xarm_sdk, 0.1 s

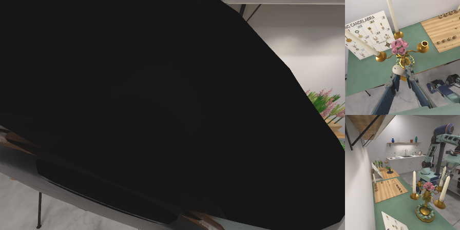R 304 458 350, 52 -4 -85, -7 -100 1, 18. Base. Camera 5 131 676, 76 -3 -64, -4 -100 0
arm.set_servo_cartesian([303.8, 458.0, 350.1, 179.4, -31.6, -3.4])
arm.set_gripper_position(108)
base.move(0.0, 0.0, 0.0)

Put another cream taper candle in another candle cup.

arm.set_servo_cartesian([303.8, 458.0, 348.1, 179.4, -31.6, -3.4])
arm.set_gripper_position(233)
